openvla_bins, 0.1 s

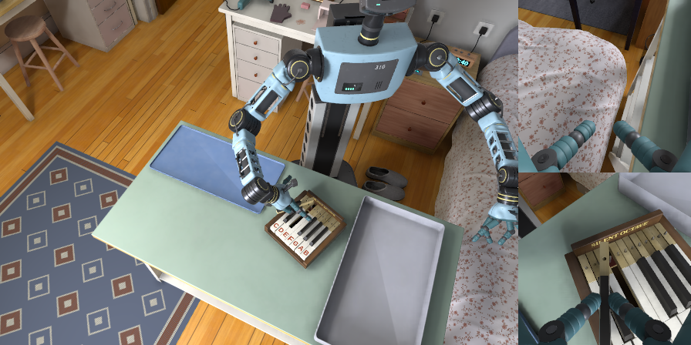R 132 100 1298, 65 20 73, 34 79 -51, 112, tips 19 -88 118, 19 88 118, -19 10 132, -19 -10 132. L 785 229 1202, -8 98 19, -99 -10 6, 112, tips 19 88 119, 19 -88 119, -19 -17 132, -19 17 131. Base. Camera 1254, 0 -55 -83

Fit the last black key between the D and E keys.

131 130 127 128 120 117 255 128 128 128 128 128 128 128 128 128 128 128 128 128 128 128 128 128 128 255 128 128 128 128 128 128 128 128 128 128 128 128 128 128 128
